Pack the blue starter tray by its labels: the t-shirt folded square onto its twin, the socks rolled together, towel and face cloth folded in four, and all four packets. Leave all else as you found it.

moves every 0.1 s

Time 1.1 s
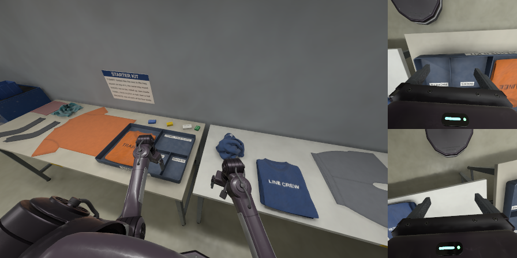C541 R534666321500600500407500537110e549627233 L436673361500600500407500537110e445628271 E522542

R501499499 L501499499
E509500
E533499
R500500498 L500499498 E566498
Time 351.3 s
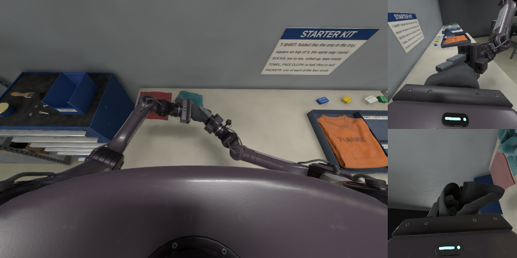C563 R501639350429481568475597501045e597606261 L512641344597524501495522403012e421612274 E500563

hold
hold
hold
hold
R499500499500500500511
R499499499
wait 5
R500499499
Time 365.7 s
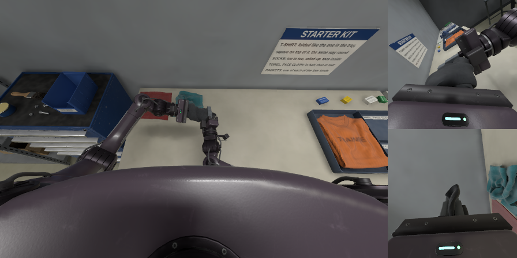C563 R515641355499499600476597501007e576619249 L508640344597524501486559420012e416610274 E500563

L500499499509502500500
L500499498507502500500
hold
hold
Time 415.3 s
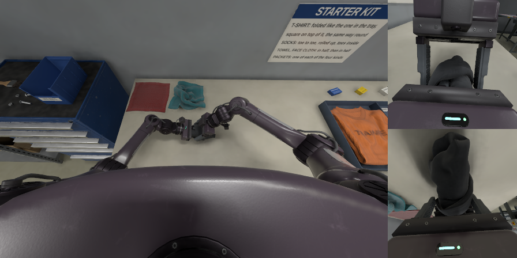C563 R498667331442581499501499400085e591598281 L511669331594534501500503400012e424617266 E500563

R505496499
R509492500501500499505
R509487500
R505482499
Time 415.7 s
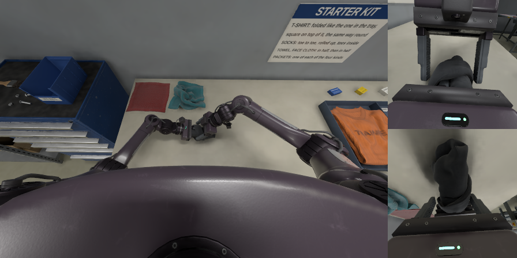C563 R501664332443582500501500400085e593597281 L511669331594534501500503400012e424617266 E500563

R501479499
R498479499 L500499499
R496482499
R496486499
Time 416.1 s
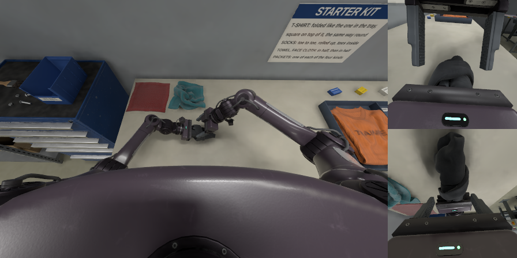C563 R501656332443582500501500400090e595594282 L511669331594534501500503400012e424617266 E500563

R497492499
hold
hold
hold
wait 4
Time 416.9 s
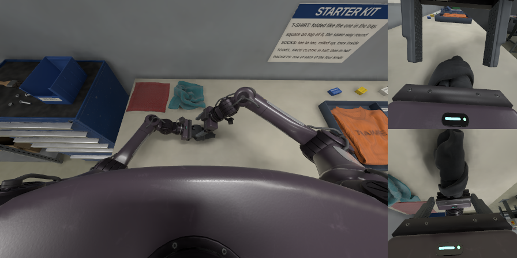C563 R500654332443582499501500400090e595594282 L511669331594534501500503400012e424617266 E500563

R502499498499502498500
R504500498497504495500
R505501498496507493500
R505502497496509492495 L499499499500500500503
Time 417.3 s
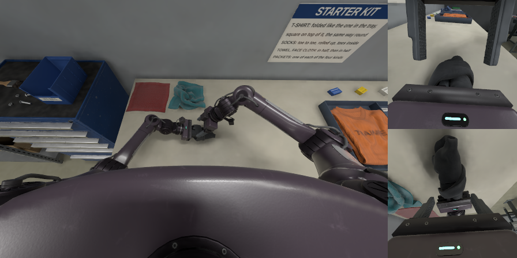C563 R502654331449586500493496400090e594594284 L511669331594534501500503400012e424617266 E500563

R503503497496509491500 L499499499500500500503
R501505498495508492500 L500499499500500500503
R497508499496506494500 L500499499500500500503
R494510500498505495500
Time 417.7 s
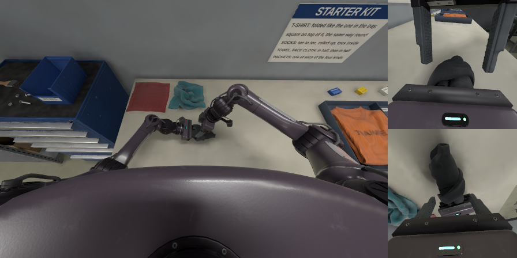C563 R502657331459591500481491402085e590594287 L511669331594534501500502400015e424617266 E500563

R492512500498504495500 L500499499500500500497
R491513500498504496500
R492513500
R493513500
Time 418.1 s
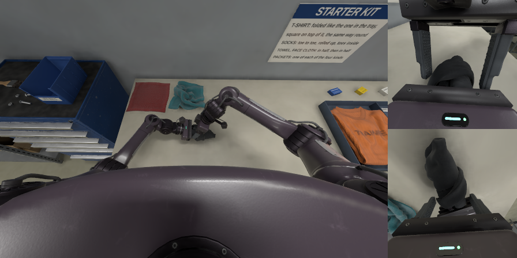C563 R498663331463593499476490403085e584596289 L511669331594534501500502400012e425617266 E500563

R495510500
R497506500500500500500
R499503499 L500499499500500500503
hold
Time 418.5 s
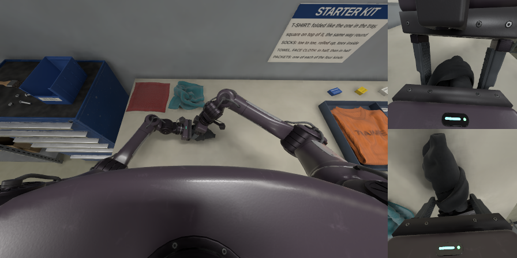C563 R497666332463593499476490403085e582597289 L511669331594534501500502400012e425617266 E500563

hold
hold
hold
L500499499501500500497
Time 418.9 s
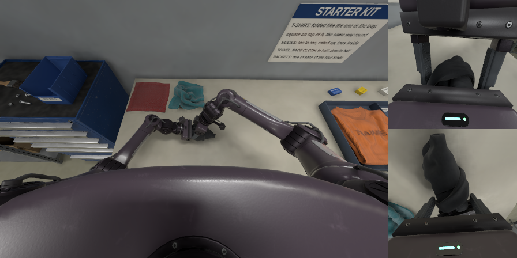C563 R497666332463593499476490403085e583597289 L511669331594534501500502400015e425617266 E500563

hold
hold
L500500498500500500509
hold
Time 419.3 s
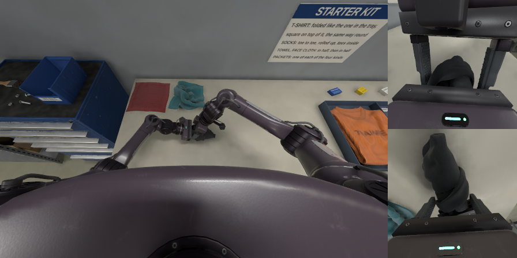C563 R497666332463593499476490403085e583597289 L511669331594534501500503400012e424617266 E500563

hold
hold
hold
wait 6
R499499499
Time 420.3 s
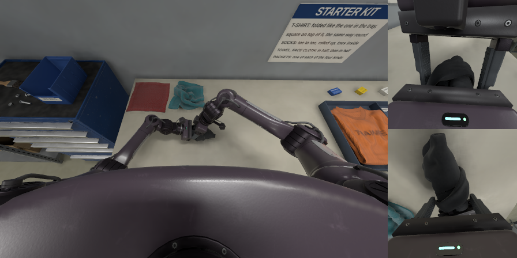C563 R497666332463593499476490403085e583597289 L511669331594534501500503400014e425617265 E500563

R499499500
R499499500 L499499499
R499499500
hold
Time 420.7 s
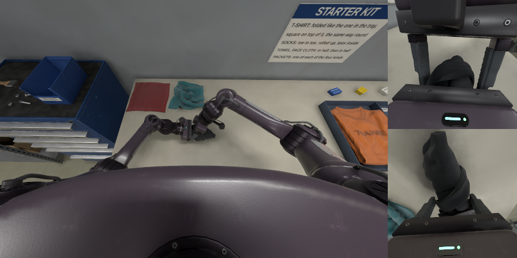C563 R496666332463593499476490403085e582597289 L511669331594534501500503400014e424617265 E500563

hold
hold
R500499499
hold
hold
hold
hold
hold
hold
hold
hold
R499499499
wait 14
R499499498
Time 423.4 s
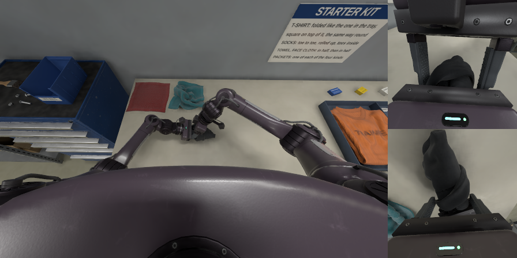C563 R496666332463593499476490403085e582597289 L511669331594534501500503400014e424617265 E500563

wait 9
R499499499
hold
hold
hold
L501499499
hold
hold
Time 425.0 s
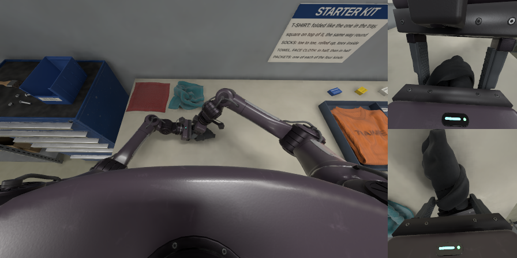C563 R496666332463593499477490403084e581597290 L511669331594534501500503400014e424617266 E500563

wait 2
R499500500
R499500501
R499499502
R500499503
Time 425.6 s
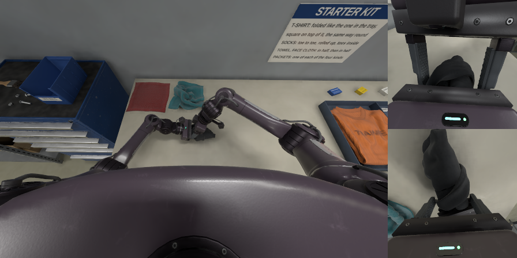C563 R496666332463593499477489403085e581597290 L511669331594534501500503400014e424617266 E500563

hold
R500499502
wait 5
R499500500
hold
hold
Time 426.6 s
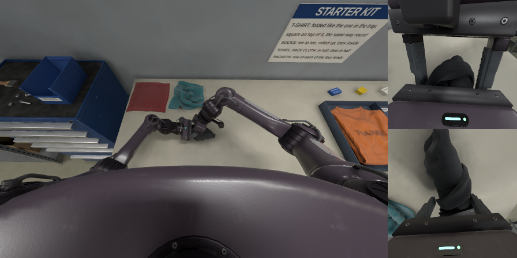C563 R496666333463593499477489403085e581597290 L511669331594533501500503400014e424617266 E500563

R500499501
R500499502
hold
R499499502
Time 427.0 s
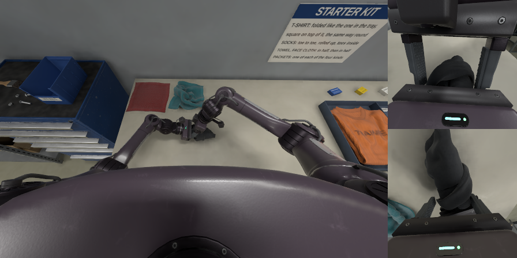C563 R496666334463593499477489403085e581597290 L511669331594534501500503400014e424617266 E500563

hold
hold
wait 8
R500500501
hold
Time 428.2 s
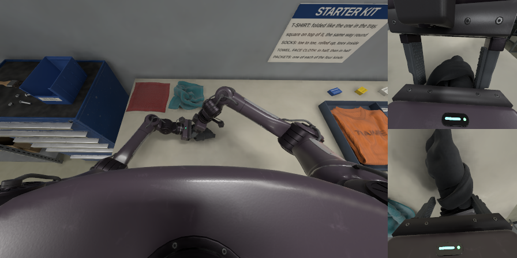C563 R496666334463593499477489403085e580596291 L511669331594534501500503400014e424617266 E500563

R499499502
R499499501
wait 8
R499499501
hold
R499499502
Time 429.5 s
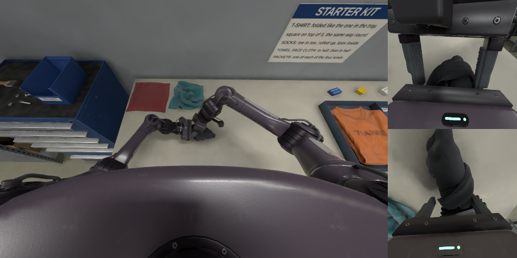C563 R496666334463593499477489403085e580596291 L511669331594533501500503400014e424617266 E500563

hold
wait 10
R500500502
hold
hold
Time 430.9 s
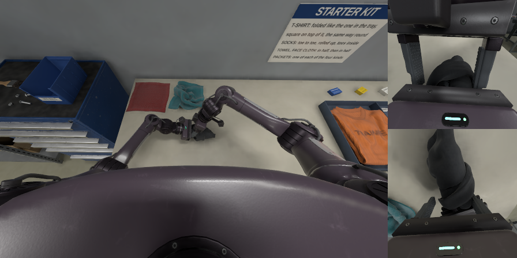C563 R496666335463593498477489403086e580596291 L511669331594533501500503400013e425617266 E500563

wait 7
R500499502
hold
R499499503
hold
hold
hold
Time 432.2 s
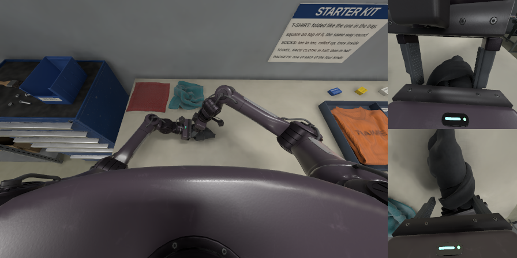C563 R495666335463593498477489403086e580596291 L511669332594533501500503400013e425616266 E500563

hold
L500500497
hold
L498499497
hold
L497499497
L496498497
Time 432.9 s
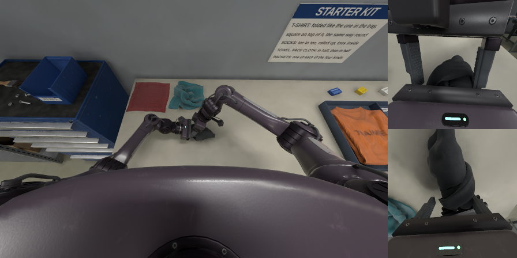C563 R495665335463593498477489403086e579596291 L510669332594533501500503400013e424616266 E500563

L496498497
L496498497
hold
L497499497
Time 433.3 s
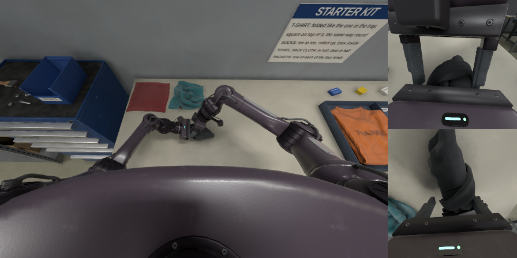C563 R495665335462593498477489403086e579596291 L509668332594533501500503400013e423616266 E500563

hold
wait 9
L498499496
L497499496
L496498497
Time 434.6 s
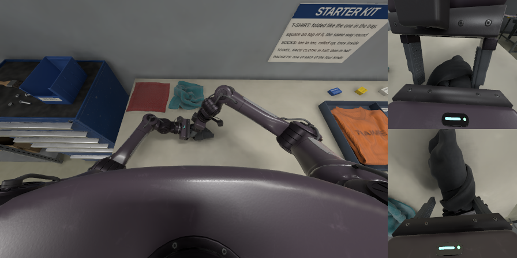C563 R495665335462593498477489403086e579596291 L509668332594534501500503400013e423617265 E500563

L495498497
L495498497
L495498496
hold
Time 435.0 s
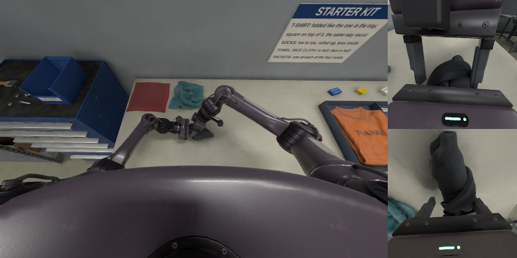C563 R495665335462593498477489403086e579596291 L508668332594534501500503400013e422616265 E500563

L496499497
R504501502
hold
hold
hold
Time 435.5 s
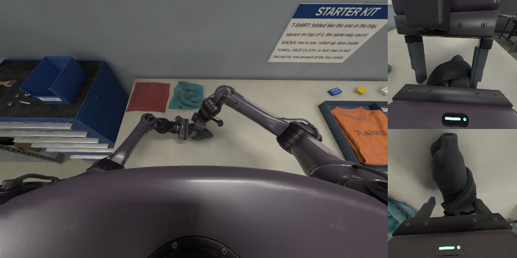C563 R495665335462593498477489403086e579596291 L507667332594534501500503400013e422616265 E500563

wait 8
L497499496
L496498496
L495498497
L495499497
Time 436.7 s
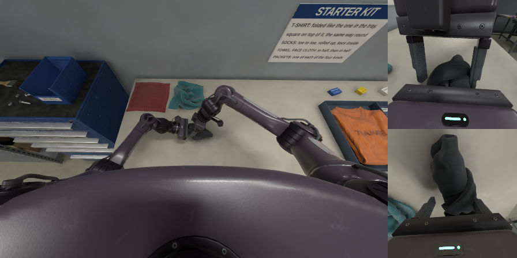C563 R495665335462593498477489403086e579596291 L506667332594534501500503400013e422616265 E500563

L495499497
L495498496
R503500503 L495498496
hold
